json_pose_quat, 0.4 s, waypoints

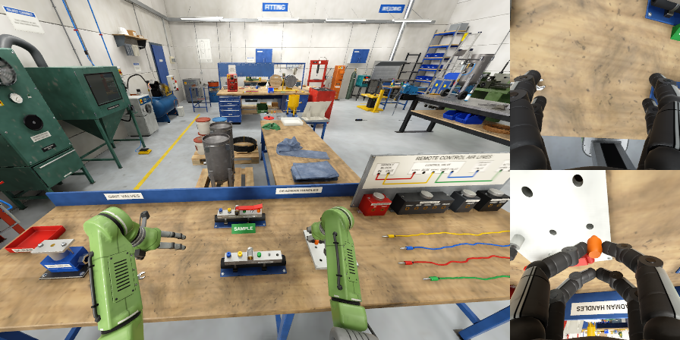R 584 -303 76, 42 -6 -91, 16 99 0, 14, tips 18 -15 147, 18 15 147, -18 7 144, -18 -6 144. L 516 312 158, 38 -9 -92, 11 -98 14, 126, tips 18 74 147, 18 -74 147, -18 -74 147, -18 74 147. Base. Camera 123 -5 732, 84 -5 -54, -6 -100 0
{"right": {"position": [0.584, -0.303, 0.076], "rotation": [0.215, 0.078, 0.973, -0.015], "gripper": 0.014, "thumb": [0.018, -0.015, 0.147], "index": [0.018, 0.015, 0.147], "middle": [-0.018, 0.007, 0.144], "ring": [-0.018, -0.006, 0.144]}, "left": {"position": [0.516, 0.312, 0.158], "rotation": [0.060, 0.978, 0.069, 0.190], "gripper": 0.126, "thumb": [0.018, 0.074, 0.147], "index": [0.018, -0.074, 0.147], "middle": [-0.018, -0.074, 0.147], "ring": [-0.018, 0.074, 0.147]}, "base": [0.000, 0.000, 0.000]}

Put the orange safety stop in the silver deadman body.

{"right": {"position": [0.558, -0.214, 0.128], "rotation": [0.216, -0.056, 0.975, 0.013], "gripper": 0.000, "thumb": [0.018, -0.004, 0.143], "index": [0.018, 0.000, 0.141], "middle": [-0.018, 0.003, 0.142], "ring": [-0.018, -0.002, 0.142]}, "left": {"position": [0.516, 0.313, 0.158]}}
